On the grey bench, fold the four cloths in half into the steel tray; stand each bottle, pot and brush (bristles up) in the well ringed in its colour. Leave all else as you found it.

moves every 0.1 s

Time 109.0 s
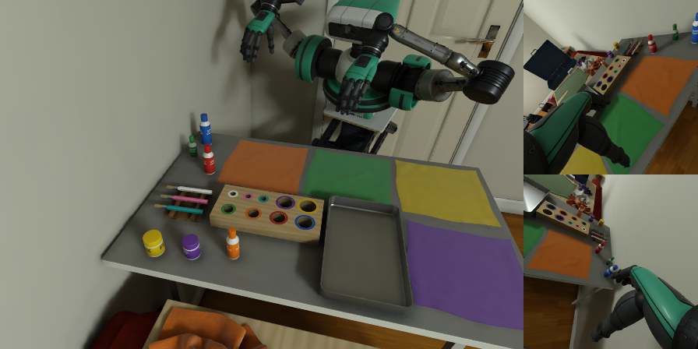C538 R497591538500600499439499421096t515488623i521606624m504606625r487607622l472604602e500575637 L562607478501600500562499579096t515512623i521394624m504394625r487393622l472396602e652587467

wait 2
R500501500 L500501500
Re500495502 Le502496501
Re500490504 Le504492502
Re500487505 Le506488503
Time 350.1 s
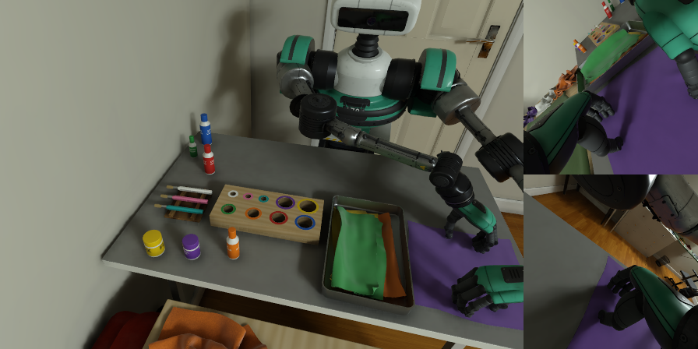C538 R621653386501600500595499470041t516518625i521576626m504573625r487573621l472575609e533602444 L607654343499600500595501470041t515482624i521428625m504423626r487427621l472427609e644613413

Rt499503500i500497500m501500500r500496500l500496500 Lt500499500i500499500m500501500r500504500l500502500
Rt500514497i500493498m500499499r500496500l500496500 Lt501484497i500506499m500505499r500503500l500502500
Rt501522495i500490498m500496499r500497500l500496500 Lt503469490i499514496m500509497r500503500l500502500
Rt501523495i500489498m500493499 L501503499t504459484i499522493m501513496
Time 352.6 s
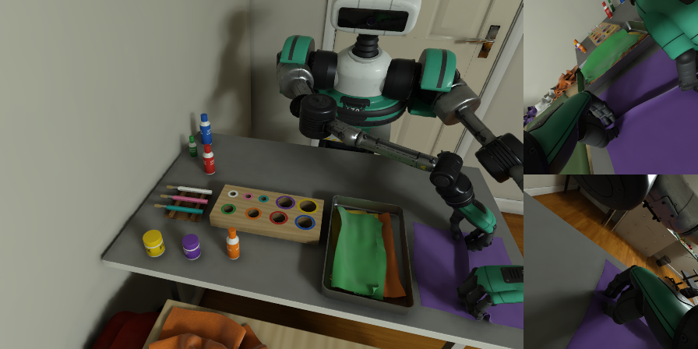C538 R621654386500600500595500470015t515533624i521562625m504563625r487558621l472559609e533602444 L607654343499600501596501470009t515464624i521442625m504440625r487446621l472444609e644613413

L501502500
R500501500
Rr500499500
Rt500501500i500499500 Lt500499500i500502500
Rt500507498i500496499m500498499 Lt500493498i500505499m500502500
Rt501514496i500492498m500496499 Lt501486495i500508497m500504499
Rt502517494i499490496m500495498l500499500 Lt502483493i499511496m500505498r500501500l500501500
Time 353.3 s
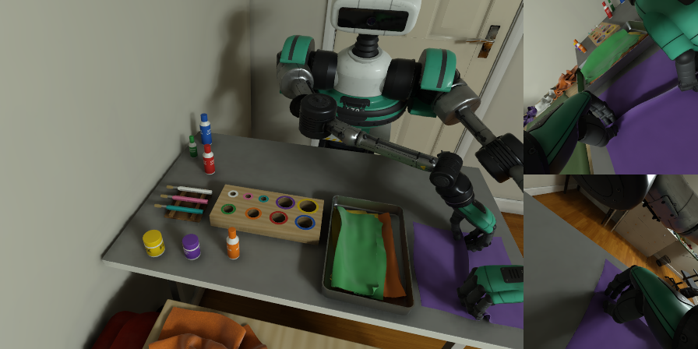C538 R621654386500600500595500470006t515539622i521560625m504560624r487557621l472559609e533602444 L607654343499600501596501470001t516459622i521444625m504441625r487446621l472444609e644613413

Ri499492497 Lm500504499
Rt501510496i499493498m500497499r500499500l500498500 Lr500501500
Rt501509497i500493498 Lm500503499
Lt502487495i500510496r500501500l500501500
Rt501510497i500492498m500498500r500498500l500499500
Rt501510496 Lm500503499
Ri499491497l500499500
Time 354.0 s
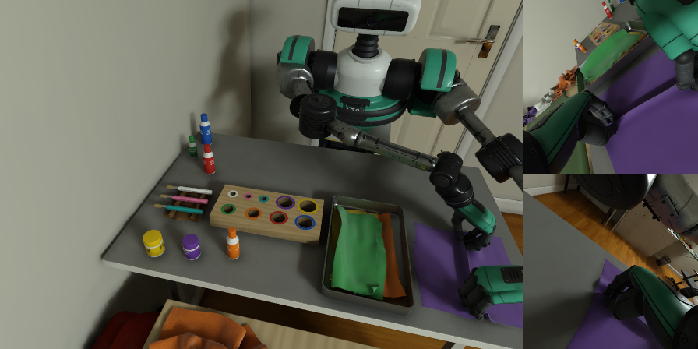C538 R621654386500600500595500470000t516544622i521558625m504556624r487555621l472557609e533602444 L607654343499600501596501470000t516457622i521444625m504443624r487448621l472446609e644613413

Rt501511496i499490497m500497499r500498500l500498500 Lm500504499
Lr500501500
hold
Rt502512495m500496499r500499500l500499500 Li499511497l500501500
Ri500490496
Rt502513495r500499500 Li499511496
Ri500489496l500499500 L501502499t501485495i500511496m500504499r500501500l500501500
hold
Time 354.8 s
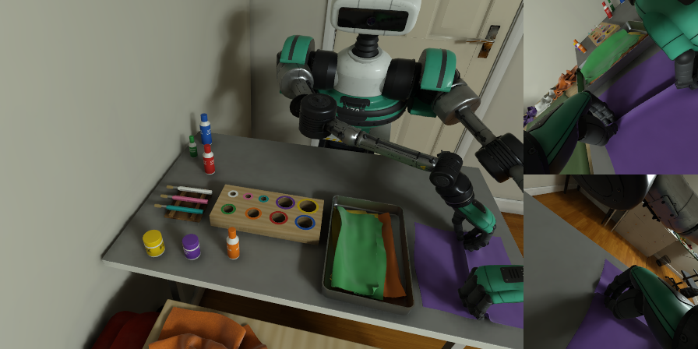C538 R621654386500600500595500470000t516544622i521557625m504555624r487552621l472554609e533602444 L607654343499600501596501470000t516458623i521445625m504444625r487449621l472447609e644613413

R500499500 L501500499t501485494
R500497500r500499500 L501498500t501485494i499512496m501505498r500501500l500501500
R500495500 L500495501
R499492500 L500492501t501484493i498513495r500501500
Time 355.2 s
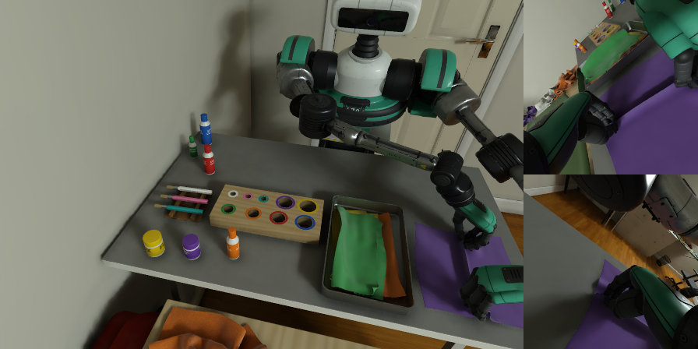C538 R621653386500600500595500470000t516544622i522557625m504555624r487552621l472554609e533601444 L607654343499600501596501471000t516458623i522445626m504445625r487450622l472448609e644613413

R499489501 L499489501r500501500l500501500
R498487501 L499486500
R498486500 L498485500499500499500
R498485500 L498485500
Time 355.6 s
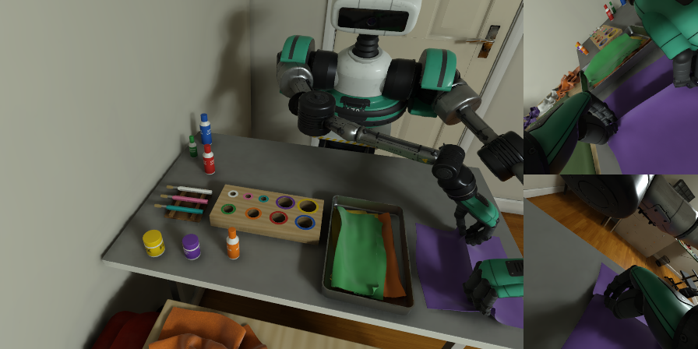C538 R620648386500600500595500470000t516544622i522557625m504555624r487551621l472554609e532599444 L607648343500600500596500471000t516458623i521445626m504445625r487451622l472449609e644611413

R499487500 L499487501
R499489500 L500489501
R499492500 L500492500
R499494500 L499494500
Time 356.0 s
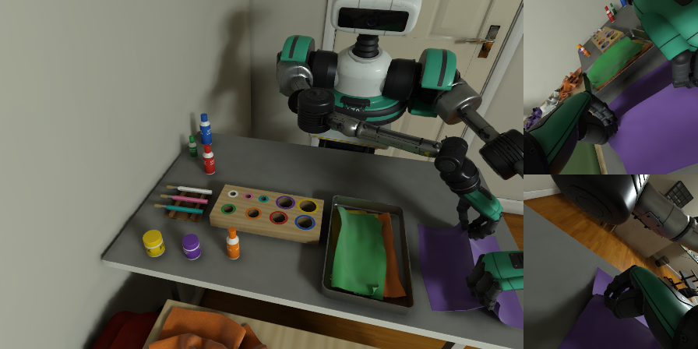C538 R620643386500600500595500470000t516544622i522557625m504555624r487551621l472554609e531597443 L607644343500600500596500471000t516458623i521445626m504445625r487451622l472449609e644610412

hold
L499498500
L500499500
hold
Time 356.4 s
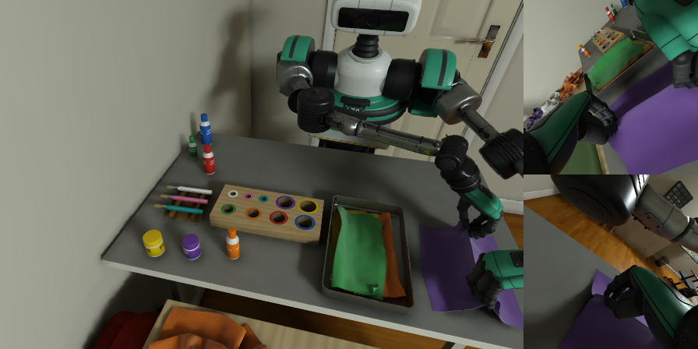C538 R620643386500600500595500470000t516545622i522557625m504555624r487551621l472554609e531597443 L607643343500600500596500470000t516458623i521445626m504445625r487451622l472449609e644609412

R500499501
hold
hold
R500500500 Lm500504498
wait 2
R499496501 L499495501
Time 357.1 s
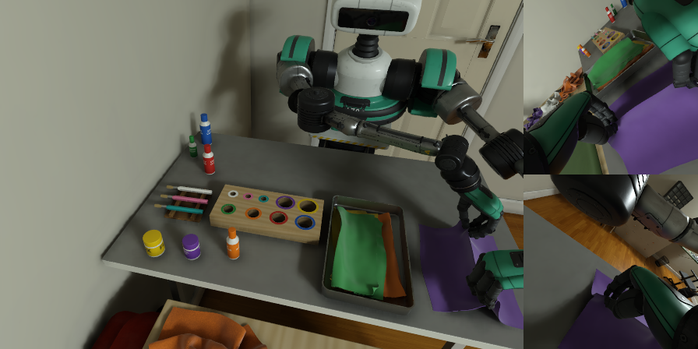C538 R620642386500600500595500470000t516545622i522557625m504555624r487551621l472554609e531597443 L607643343500600500596500471000t516458623i521445626m504446625r487451622l472449609e644609412

R498491501500499500500 L498491501
R497484501 L497484501
R497479501 L496480501
R495474501e496484499 L495475501
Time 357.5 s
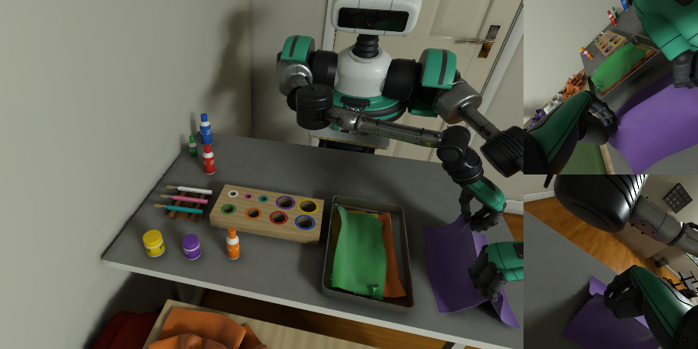C538 R619636386500600500596500471000t516545622i522557625m504555624r487551621l472554609e530595443 L605636344500600500596500471000t516458623i521445626m504446625r487451622l472449609e644607412

R493471501e494478500 L494472502
R490470502e491476500 L491470503501501500500
R487470503e488480500 L489470503
R485472504e487482500 L486472504500500500500
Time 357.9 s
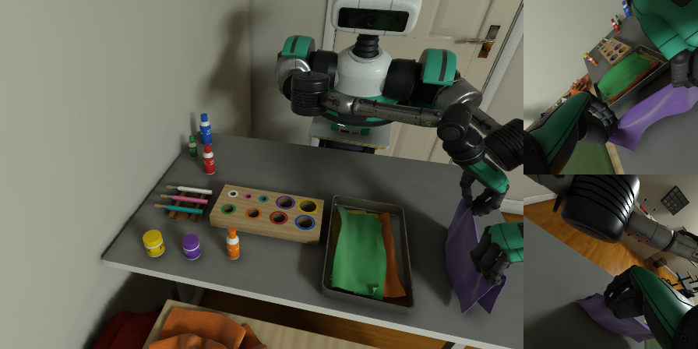C538 R615625387500600500596500471000t516545622i522557625m504555624r487551621l472554609e526586443 L602626345500600500595500470000t516458623i521445626m504446625r487451622l472449609e641602410

R482473503501499500500e485480502 L484474504500499500500
R480476504e482481503 L481476505500499500500
R477480505 L479479505500499500500
R475483507500499500500 L477482506500499500500
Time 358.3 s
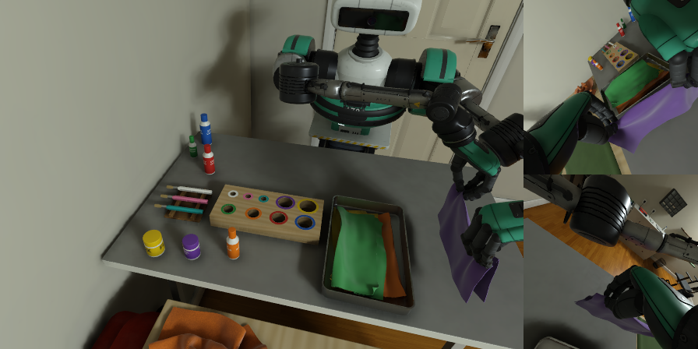C538 R606614389500600500596500472000t516545622i522557625m504555624r487551621l472554609e519579444 L594615347500600500596500471000t516458623i521445626m504446625r487451622l472449609e638598410

R473488507 L475487506500499500500
R471492507501499501500 L472492506500499500500
R469496507501499501500 L471496507500499500500
R469498507501498500500 L469498508500499500500
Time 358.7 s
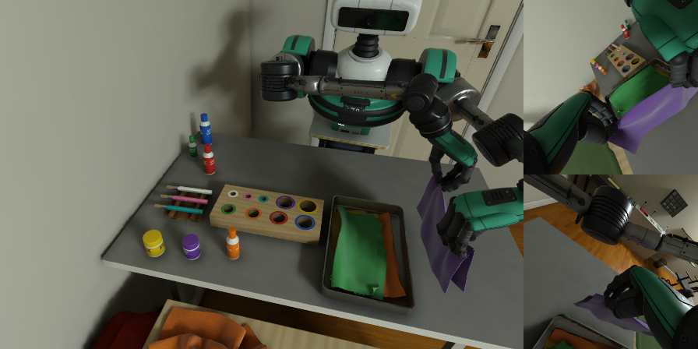C538 R596612392500600500596500473000t516545622i522557625m504555624r487551621l472554609e507578446 L584612349501600500596499472000t516458623i521445626m504446625r487451622l472449609e633597409

R468498507 L469498508500498501500
R468499508 L469498508
R468499508500499500500 L470499507500499500500
R469499508 L469499508500499500500
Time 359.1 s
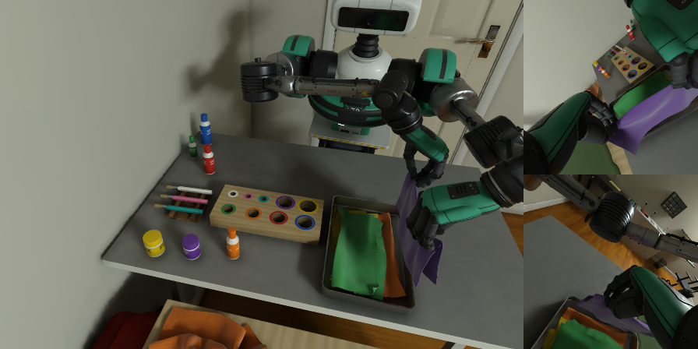C538 R581611395500600500597500475000t516545622i522557625m504555624r487551621l472553609e495580449 L570612353500600500597500474000t516458623i521445626m504446625r487451622l472449609e628599409

R468499507 L469499508e488498499
R468500507501499501500 L469500508500499500500
R468500508 L469500507
R468500508e476502514 L469500507
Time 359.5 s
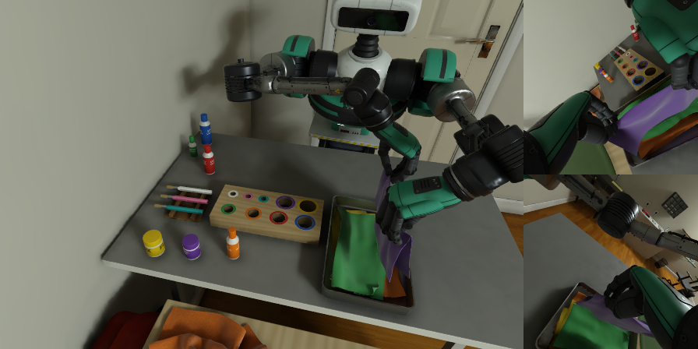C538 R568611398500600500597500476000t516545622i522557625m504555624r487551621l472553609e484582454 L557612356501600501597500475000t516458623i521445626m504446625r487451622l472449609e622598409

R468500507500499500500e476502515 L469500508500499501500
R468500507e478503515 L469500508
R469501508e479505515 L470501508
R473500507 L474500507
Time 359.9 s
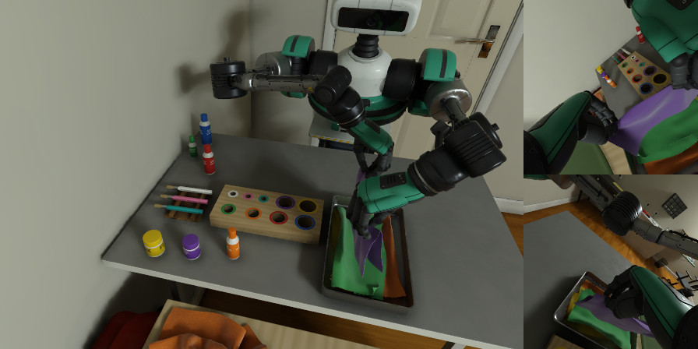C538 R555611401500600500597500477000t516545622i522557625m504555624r487551621l472553609e475584460 L545612359500600501597500476000t516458623i521445626m504446625r487451622l472449609e615597409

R477501506501499500500 L478501506500499500500
R483500504 L484499504
R488500503 L489500503
L494500502
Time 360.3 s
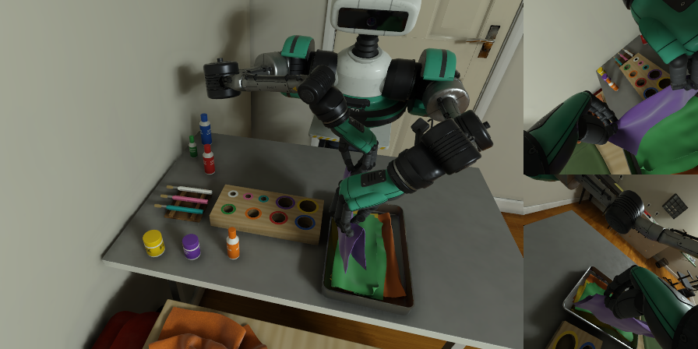C538 R548612403500600500597500478000t516545622i522557625m504555624r487551621l472553609e470585464 L538613361500600501597500477000t516458623i521445626m504446625r487451622l472449609e610596410

hold
R500500500 L500500500
hold
hold
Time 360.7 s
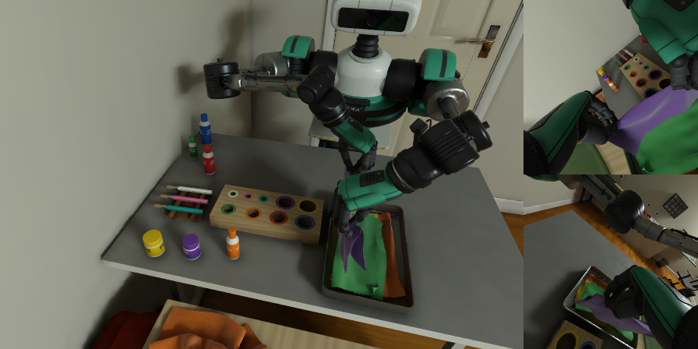C538 R548612403500600501597500478000t516545622i522557625m504555624r487551621l472553609e470585464 L538613361500600501597500477000t516458623i521445626m504446625r487451622l472449609e610596410

hold
hold
hold
hold
R500500500500500501500
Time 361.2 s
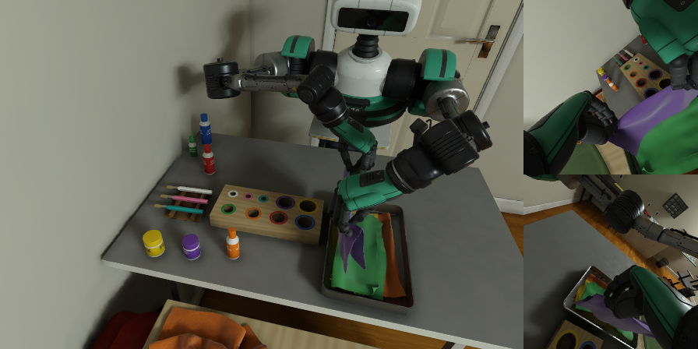C538 R548612403500600501597500478000t516545622i522557625m504555624r487551621l472553609e470585464 L538613361500600501597500477000t516458623i521445626m504446625r487451622l472449609e610596410

R501500500500500502500 L500500500500501501500
R501500500500501503500 L501501500500502503500
R501501500501501504500 L501501500500502504500
R501502500501501505500 L501501500501503505500
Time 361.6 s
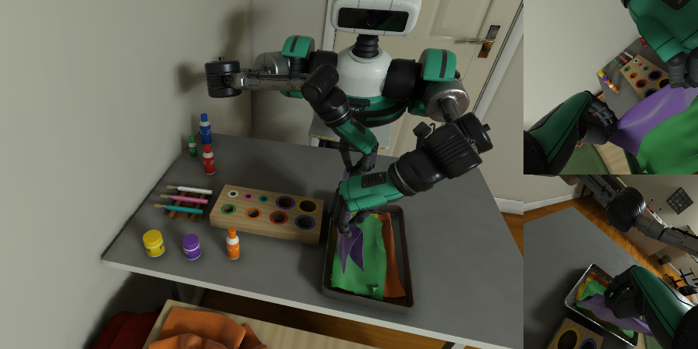C538 R548612403495600502597505477000t516545622i522557625m504555624r487551621l472553609e471584463 L538613361496600501597504474000t516458623i521445626m504446625r487451622l472449609e611597410

R502502500501500505500 L501501500501503506500
R502502500501500506500 L501502500501504506500
R502502500501501506500 L501503500500504506500
R502502500501501506500 L501502500501504506500
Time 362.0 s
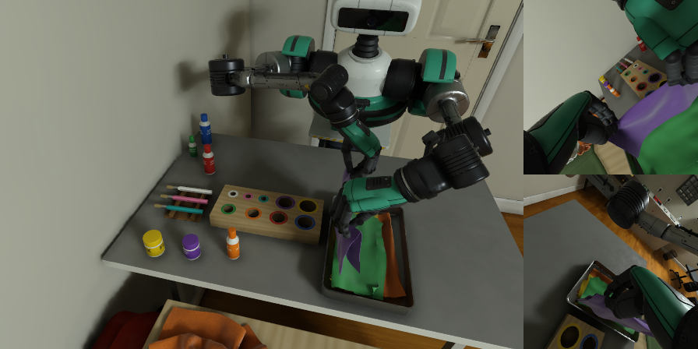C538 R549613403487599503596513476000t516545622i522557625m504555624r487551621l472553609e474582461 L538614360487599502594513469000t516458623i521445626m504446625r487451622l472449609e612600410

R502502500501501506500 L502502500501503506500
R502502500501501506500 L501502500501503506500
R502502500501501506500 L501503500501503506500
R501502500502501506500e508492496 L500502500501504506500
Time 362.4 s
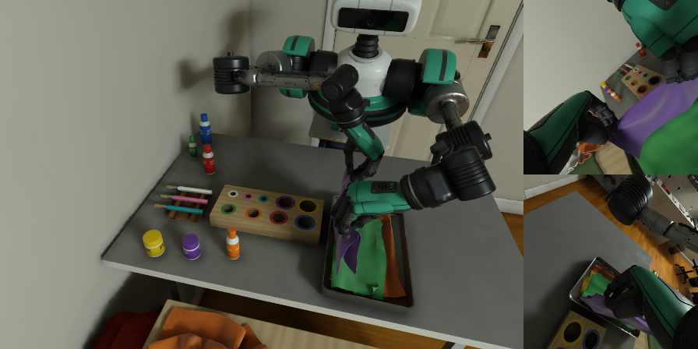C538 R549614403479598505594522475000t516545622i522557625m504555624r487551621l472553609e476580459 L538615360479598505591521465000t516458623i521445626m504446625r487451622l472449609e613602410

R501502500502500506500 L501502500501504506500
R502502500501500506500 L501502500501504506500
R502502500501501506500 L501503500501503506500
R502502500501501505500 L500502500500503505500
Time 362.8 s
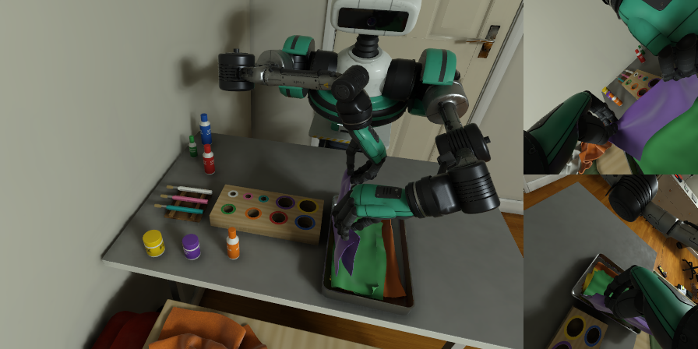C538 R549615403471595508592530475000t516545622i522557625m504555624r487551621l472553609e480577458 L538616360471595507587529461000t516458623i521445626m504446625r487451622l472449609e613604410

R501502500501501504500 L500502500500503504500
R501501500500500503500 L500501501501502503500
R501501500500500503500 L500501501501501502500
hold
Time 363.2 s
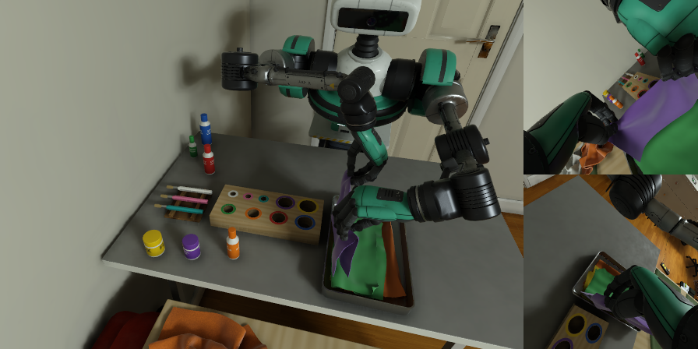C538 R550616403467594509590534475000t516545622i522557625m504555624r487551621l472553609e482576457 L538617360468594509585533459000t516458623i521445626m504446625r487451622l472449609e613605410

L501500500
hold
hold
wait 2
R500502501 L500502500500500501500
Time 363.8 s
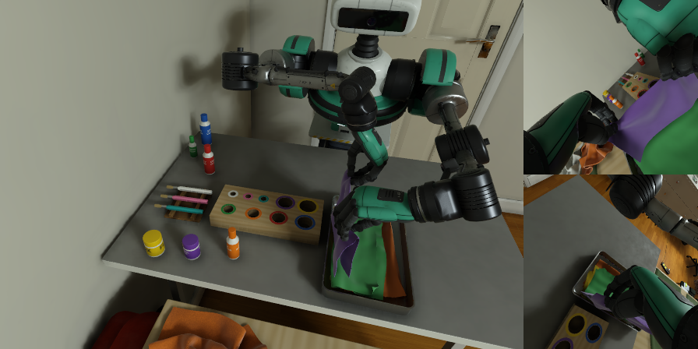C538 R550616403467594509590534475000t516545622i522557625m504555624r487551621l472553609e482576456 L538617360468594509585533459000t516458623i521445626m504446625r487451622l472449609e613605410

R501505501 L500505500
R501509500501500499500 L501509500500501501500
R502511500 L502511500
R504514499 L505514499
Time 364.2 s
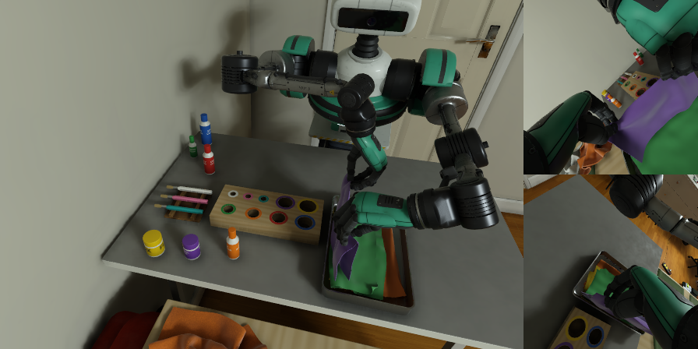C538 R550620403468594510591534475000t516545622i522557625m504555624r487551621l472553609e482578456 L539621360467594509584534458000t516458623i521445626m504446625r487451622l472449609e613607411

R507515499 L507516499
R510516499e505503496 L509516498
R511516499 L510516498
R510516498 L510516498
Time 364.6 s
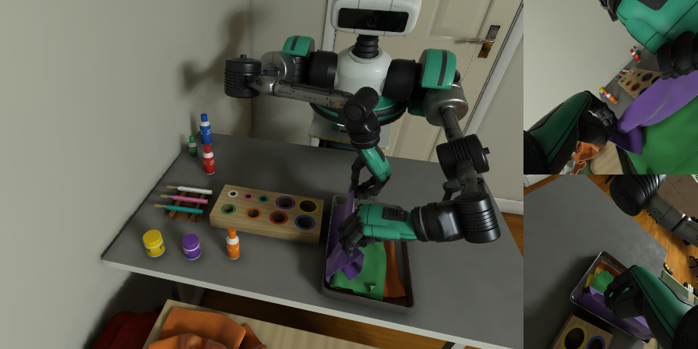C538 R554627402467594510591534475000t516545622i522557625m504555624r487551621l472553609e484580454 L542627359467594509584534458000t516458623i521445626m504446625r487451622l472449609e616611411

R510516498 L510515498
R511515498 L511515498
R512514498 L512514498
R513514498 L513515497
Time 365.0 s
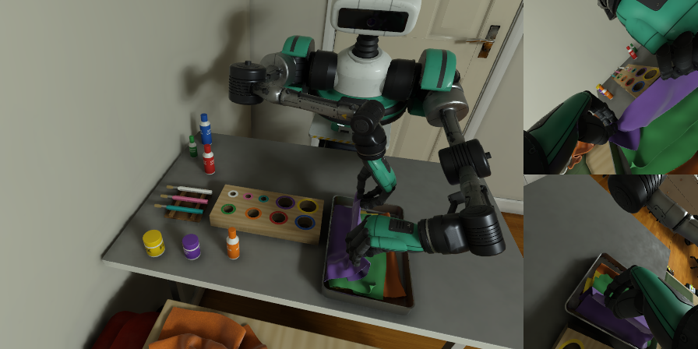C538 R559633401467594510591534475000t516545622i522557625m504555624r487551621l472553609e487583452 L547634358467594509584534458000t516458623i521445626m504446625r487451622l472449609e619615411

R513514498 L513514497
R513514498 L513514497
R513513498 L513513498e509503501
R513513497 L513513497
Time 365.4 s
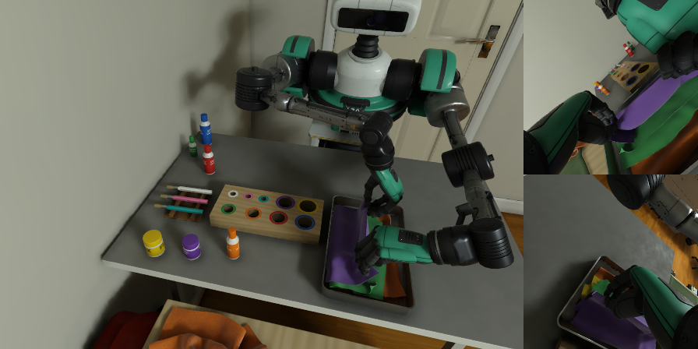C538 R563638400467594510591534475000t516545622i522557625m504555624r487551621l472553609e491586450 L551639357467594509584534458000t516458623i521445626m504446625r487451622l472449609e622617412

R514512497 L514513497
R515513497 L514513497
R514511497 L514511497
R513509498e511501496 L513509497
